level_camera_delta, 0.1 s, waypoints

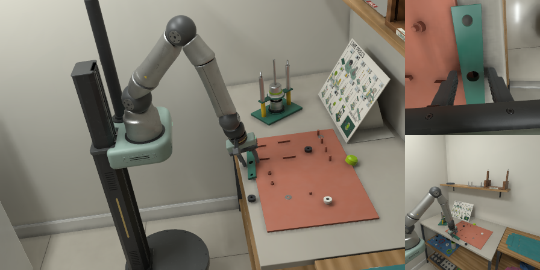R 48 1063 1433, 28 95 12, -96 28 6, 44. Base. Camera 1086, -7 54 84, 99 13 0

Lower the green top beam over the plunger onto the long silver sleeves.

R500499500501500499500 B500500500
